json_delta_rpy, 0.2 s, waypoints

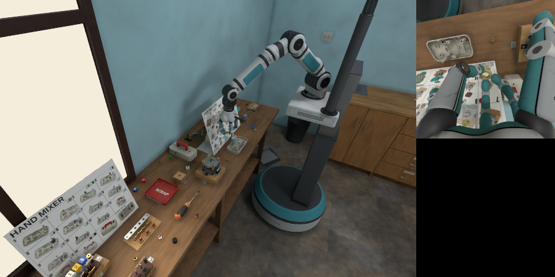R 425 485 196, 0 0 -100, 89 47 0, 21, tips 0 -18 147, 106 -34 135, 11 15 147, -11 16 147, -106 -35 135. Base. Camera -19 1483 958, 40 -69 -60, -86 -51 2

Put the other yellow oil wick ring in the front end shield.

{"arm": {"position": {"x": -0.4, "y": -0.5, "z": -0.8}, "rotation": {"roll": 0.1, "pitch": -0.1, "yaw": 0.5}, "grip": 0.04, "thumb": {"thumb_x": 0.0, "thumb_y": 2.6, "thumb_z": -1.3}, "index": {"index_x": 0.0, "index_y": 0.1, "index_z": 0.1}, "middle": {"middle_x": -1.7, "middle_y": -1.9, "middle_z": -1.2}, "ring": {"ring_x": 1.8, "ring_y": -1.9, "ring_z": -1.2}, "little": {"little_x": 0.1, "little_y": 0.0, "little_z": 0.1}}, "base": {"forward": -1.9, "left": 45.3, "turn_left": -0.1}}
